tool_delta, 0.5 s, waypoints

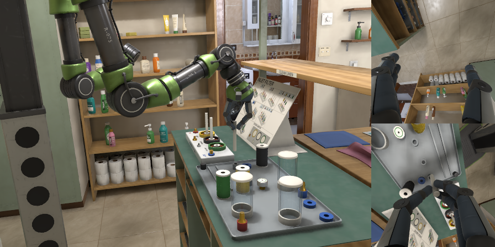R 158 307 1085, -11 99 1, -99 -11 11, 0, tips 0 -9 146, 12 9 147, -12 7 147. L -311 294 1623, 10 98 16, -98 7 21, 126, tips 0 75 145, 12 -74 147, -12 -74 147. Base. Camera 1345, -1 26 97, 100 5 0

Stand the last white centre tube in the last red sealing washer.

R326573460499500500500t500504498i500497499m500497499 L500500500
